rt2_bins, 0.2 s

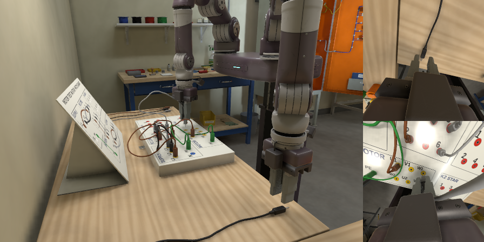R 327 -22 918, -1 0 -100, 51 -86 0, 12. L 273 494 874, 0 0 -100, 10 -99 -1, 24. Base. Camera 635 876 1210, -29 -90 -31, -95 32 -3

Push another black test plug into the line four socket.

0 128 129 120 128 128 128 255 120 128 113 127 129 117 191 128 128 128
